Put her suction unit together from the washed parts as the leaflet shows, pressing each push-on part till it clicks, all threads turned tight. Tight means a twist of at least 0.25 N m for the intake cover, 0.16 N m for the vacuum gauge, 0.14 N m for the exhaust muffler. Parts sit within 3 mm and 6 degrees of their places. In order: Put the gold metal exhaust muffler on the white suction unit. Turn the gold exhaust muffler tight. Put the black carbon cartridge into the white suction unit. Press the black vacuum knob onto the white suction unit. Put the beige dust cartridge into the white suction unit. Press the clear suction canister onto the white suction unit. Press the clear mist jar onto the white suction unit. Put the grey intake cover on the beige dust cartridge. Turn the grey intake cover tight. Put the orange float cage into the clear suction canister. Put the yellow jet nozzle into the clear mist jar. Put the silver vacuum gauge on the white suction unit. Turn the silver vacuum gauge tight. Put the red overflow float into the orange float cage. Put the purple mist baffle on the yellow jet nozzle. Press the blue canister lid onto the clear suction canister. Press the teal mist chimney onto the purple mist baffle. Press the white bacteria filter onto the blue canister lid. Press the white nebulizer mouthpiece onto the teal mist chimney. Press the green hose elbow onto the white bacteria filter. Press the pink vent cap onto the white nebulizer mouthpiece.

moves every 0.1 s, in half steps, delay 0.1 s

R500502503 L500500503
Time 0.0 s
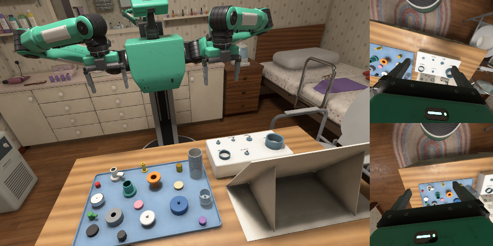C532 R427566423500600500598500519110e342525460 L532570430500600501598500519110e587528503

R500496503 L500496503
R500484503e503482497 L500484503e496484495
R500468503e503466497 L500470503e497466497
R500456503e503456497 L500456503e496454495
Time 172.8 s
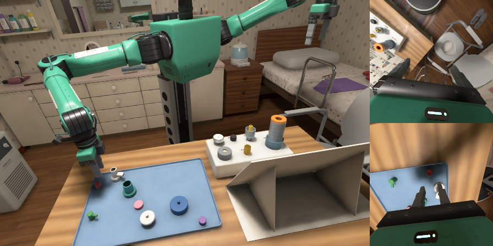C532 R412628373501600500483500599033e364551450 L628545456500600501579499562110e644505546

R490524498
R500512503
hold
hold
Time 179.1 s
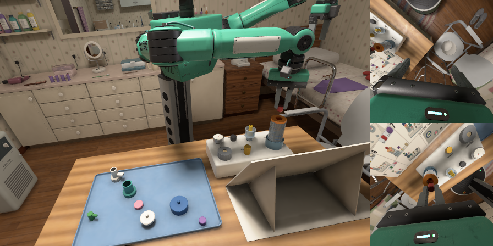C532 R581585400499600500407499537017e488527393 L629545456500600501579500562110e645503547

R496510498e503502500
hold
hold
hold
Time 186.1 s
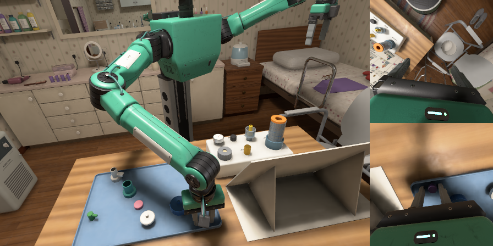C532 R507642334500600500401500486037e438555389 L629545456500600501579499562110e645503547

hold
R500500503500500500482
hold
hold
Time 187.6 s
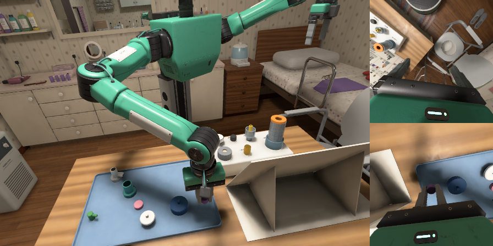C532 R509626349500600500401500486022e429545391 L628545456500600501579499562110e645503547

R545446613
R554448611
R561450607
R567454605e554476487
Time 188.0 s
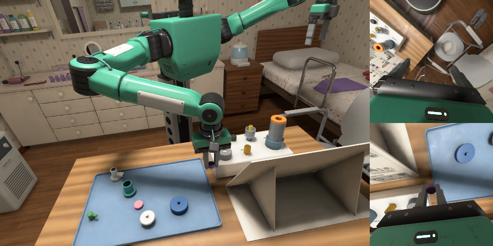C532 R519615373500600500401500486022e430541391 L629545456500600501579499562110e645503547

R578456599e570474485
R584458594e583480485
R591462591e595478487
R595468583
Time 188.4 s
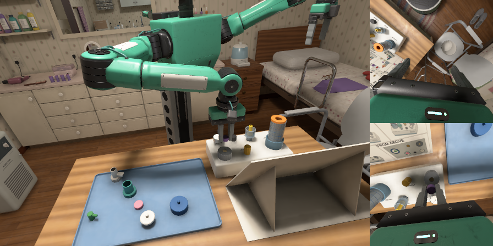C532 R536605393500600500401500486022e446536388 L629544456500600501579499562110e645503547

R593472571
R589480559
R571494546
R549506529
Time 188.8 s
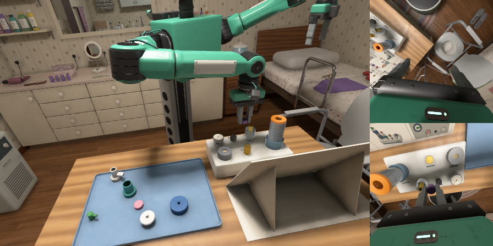C532 R555600408499600500401499486022e467534388 L629545456500600501579500562110e644503547

R524514514
R505514503
R496510501
hold
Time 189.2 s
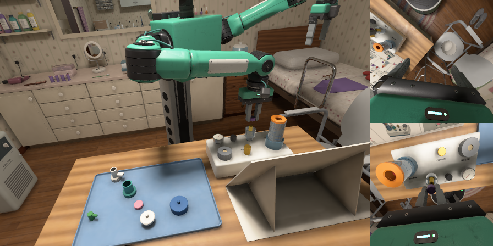C532 R560602410500600500401500486022e470535388 L629545456500600501579500562110e644503547

R498502501
hold
hold
hold
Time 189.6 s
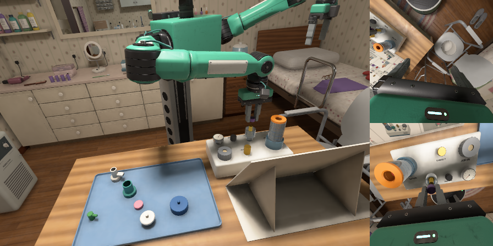C532 R560603410500600500401500486022e470536388 L629545456500600501579500562110e644503547

hold
hold
hold
R496502501
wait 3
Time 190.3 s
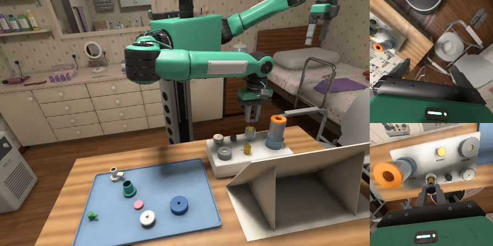C532 R560603410500600500401500486022e470536388 L629545456500600501579500562110e644503547

R498506501
R498512501
R498520501
R497526503
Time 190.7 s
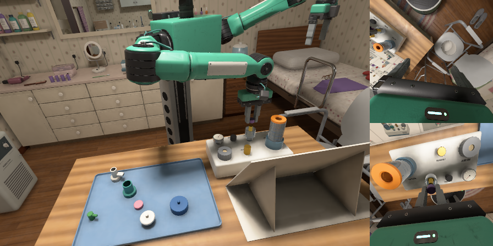C532 R560605410500600500401500486022e470537388 L629545456500600501579500562110e644503547

R497530503
R498528501
R500522503e508502501
R497520503
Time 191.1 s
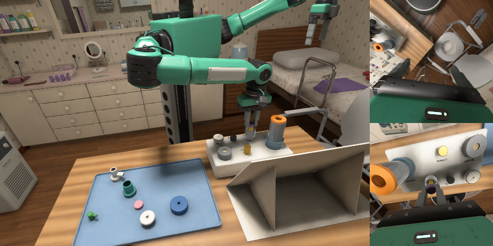C532 R560609410500600500401500486022e470538388 L629544456500600501579500562110e645503547

hold
hold
hold
hold
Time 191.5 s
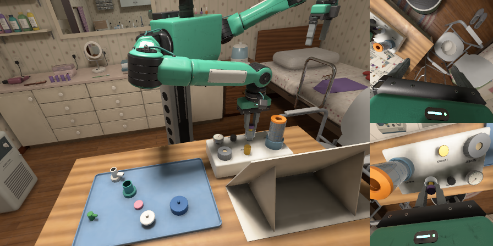C532 R560611410500600500401500486022e471539388 L629545456500600501579500562110e645503547

hold
hold
R500502500500500500512
hold
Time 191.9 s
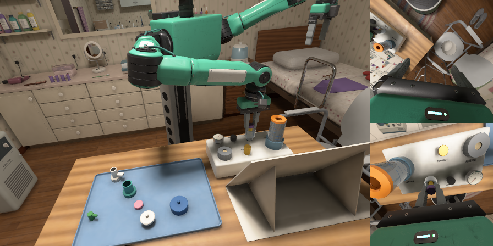C532 R560611410500600500401500486028e471539388 L629545456500600501579500562110e645503547

hold
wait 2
R498496501
R497488500
R489472493
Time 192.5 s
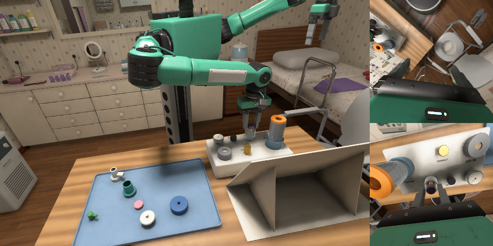C532 R560610410500600500401500486034e471538388 L629545456500600501579500562110e645503547

R476454483499500498507
R449454459
R422470435500500500520
R402494420
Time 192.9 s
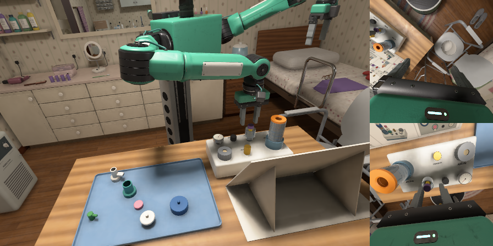C532 R552602404500600500401500486051e458535387 L629545456500600501579500562110e645503547

R397512414500500500513
R394524411e404508511
R396530412e407506516
R398536415
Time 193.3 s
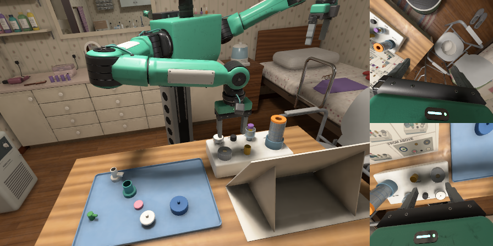C532 R531605385501600500401501486073e435537389 L629545456500600501579500562110e645503547

R398540415
R400544414
R402550417
R405554420e455514518
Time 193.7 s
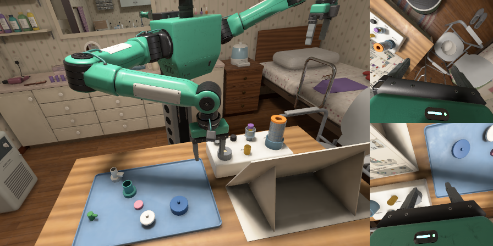C532 R509613366501600500401501486073e420542394 L628545456500600501579500562110e645503547

R407554423e467510514
R419552434498500501500
R436550449
R463538471
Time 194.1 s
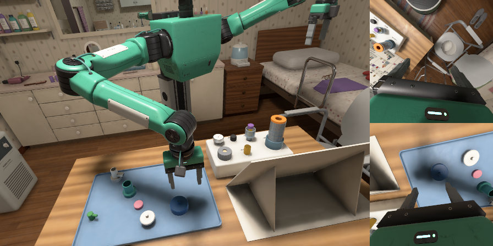C532 R491625350500600501401500485073e414545397 L628545456500600501579499562110e645503547

R486528489
R497514500
R500506503
hold
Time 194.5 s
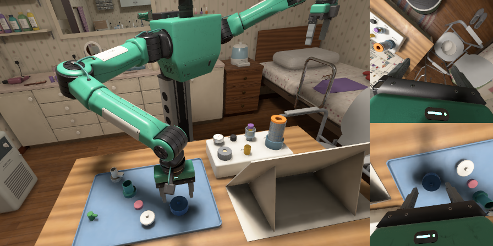C532 R488630347500600500401500485073e414546397 L629545456500600501579499562110e645503547

hold
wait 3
R503498503
R505498503
hold
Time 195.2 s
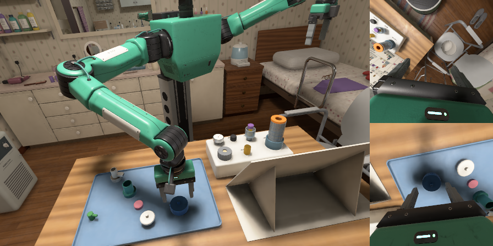C532 R488630347500600500401500485073e414546397 L628545456500600501579499562110e645503547

R500500503
hold
hold
R500504503
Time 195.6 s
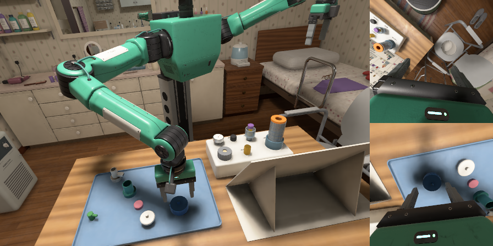C532 R488630347500600500401500485073e414546397 L628545456500600501579499562110e645503547

R500512503
R500524503
R500536503
R500542503
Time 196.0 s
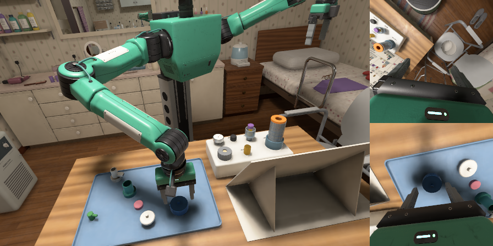C532 R488635347500600500401500486073e415548396 L628545456500600501579499562110e645503547

R500542503
R498532501
R498520501
R500510503
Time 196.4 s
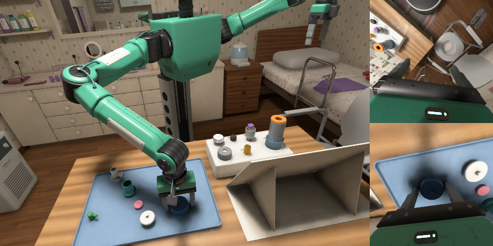C532 R488642347500600500401500486073e417550396 L628545456500600501579499562110e645503547

hold
hold
R500500503500500500474
hold
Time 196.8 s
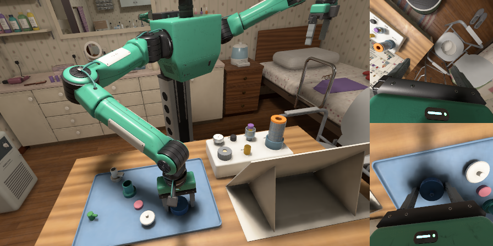C532 R488642347500600500401500486063e417550396 L628545456500600501579499562110e645503547

hold
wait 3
R501492502
R503482503
R511458507
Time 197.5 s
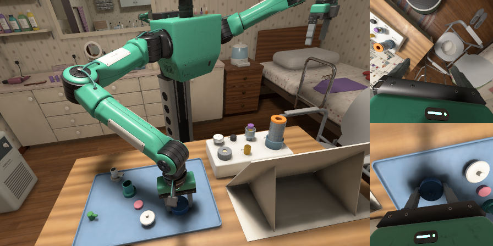C532 R488641347500600500401500486059e416550396 L628545456500600501579499562110e645503547

R521436514
R545418528e512470493
R568414540e526466487
R587416548
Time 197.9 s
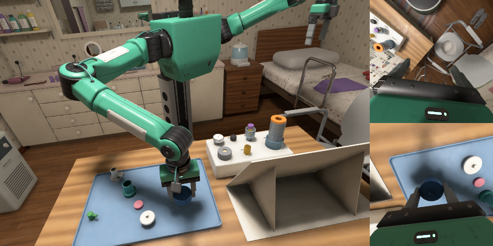C532 R495627351500600500401500486059e417544395 L628544456500600501579499562110e645503547

R595426554
R601432558
R601436558
R602440559e580474479
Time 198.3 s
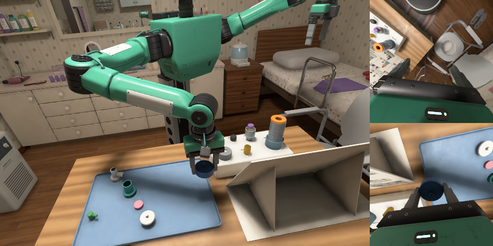C532 R515611362500600500401500486059e429540391 L629545456500600501579499562110e645503547

R605444559e586468482
R606446561
R606450561
R607452560
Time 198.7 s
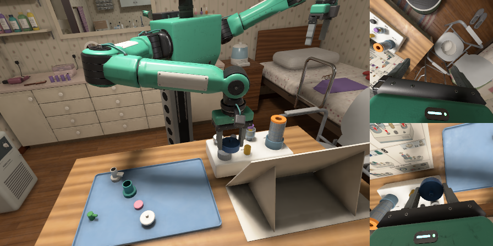C532 R537599375500600500401500486059e448534388 L629545456500600501579499562110e644503547

R607456560
R607460563e607474506
R607462563
R602468559
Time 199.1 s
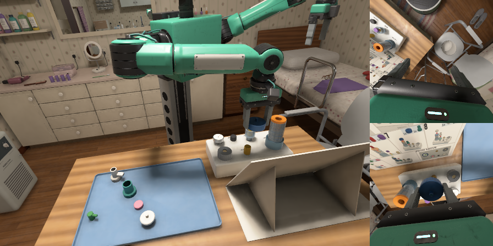C532 R561589388500600500401500486059e470529389 L629545456500600501579499562110e645503547

R591478552
R570490542
R547502529
R521512514
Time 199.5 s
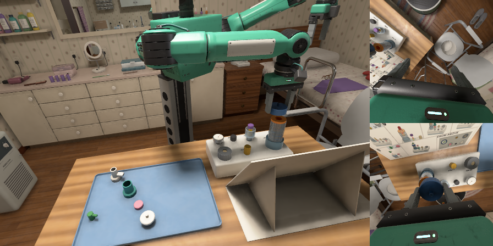C532 R579585398499600500401499486059e486528393 L629545456500600501579500562110e645503547

R504514505
R496510501
hold
R498502501
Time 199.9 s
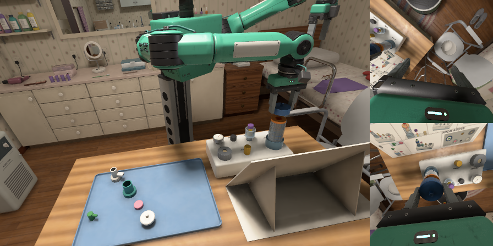C532 R580587399500600500401500486059e487529393 L629545456500600501579500562110e645503547

hold
hold
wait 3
R496500501
R494502499
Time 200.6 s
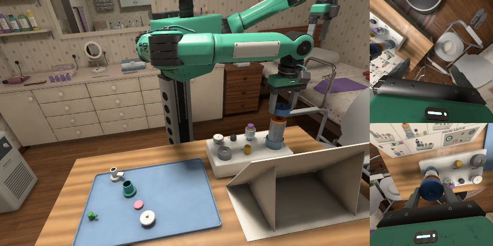C532 R580587399500600500401500485059e487529393 L629545456500600501579500562110e645503547

R494502499
hold
hold
R498506501
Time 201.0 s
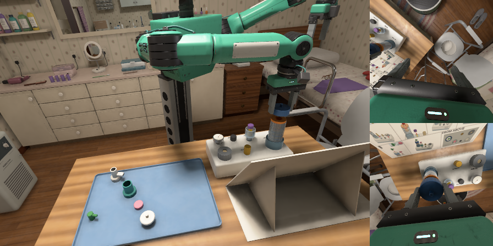C532 R580588399500600500401500485059e487529393 L629545456500600501579500562110e645503547

R498512501
R498520501
R498522501
R498524501
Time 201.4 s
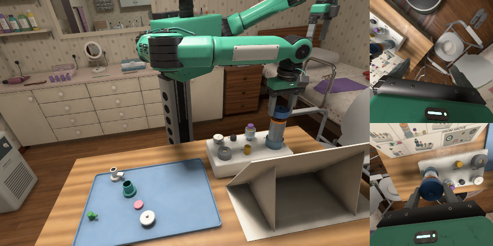C532 R580591399500600500401500485059e487531392 L629545456500600501579500562110e645503547

R498524501
R497524503
R497524503
R498524501
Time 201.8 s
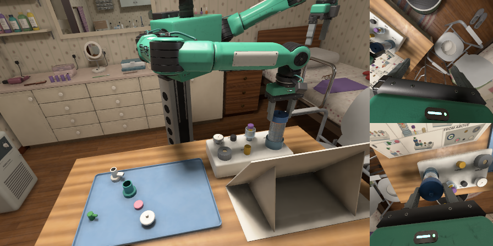C532 R580596399500600500401500485059e487533392 L629545456500600501579500562110e645503547

R498524501
R497520500
R496518501
R496518501
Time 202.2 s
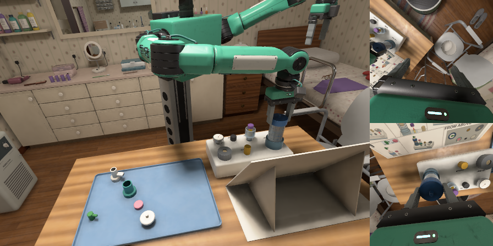C532 R580598399500600500401500485059e487534392 L629544456500600501579500562110e645503547

hold
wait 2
R497512500
R497506500
R496504501
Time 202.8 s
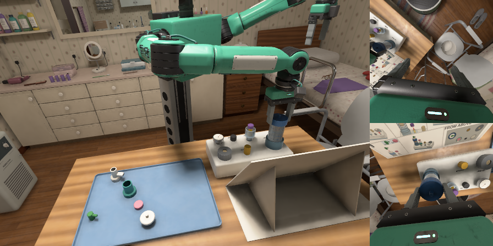C532 R580598399500600500401500485059e487534392 L629545456500600501579500562110e645503547

R496500501500500500512
hold
hold
hold
